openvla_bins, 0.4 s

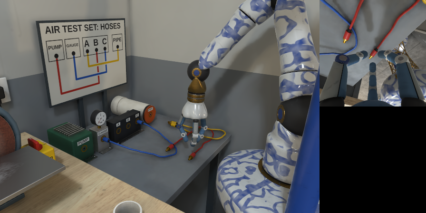R 117 121 921, -4 95 31, 87 19 -45, 29, tips 0 -22 146, 19 11 147, -20 11 146. Base. Camera 506, 1 -93 -36

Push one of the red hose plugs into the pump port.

143 153 141 128 135 131 51 128 128 128 128 128 128 128 128 128 128 128 128
